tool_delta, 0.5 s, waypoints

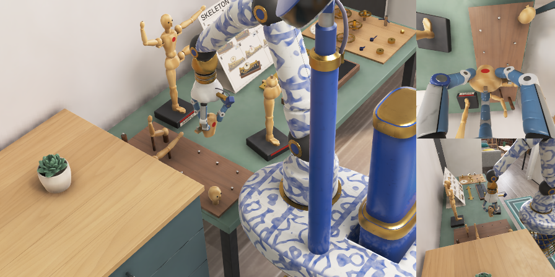R -88 1196 1459, -1 100 0, -96 -1 -27, 42, tips 0 -29 146, 25 13 146, -26 15 146. Base. Camera 2121, -5 65 75, 100 8 0

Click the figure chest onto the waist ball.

R481366372500502511485t500514494i480492492m521489491 B500500500
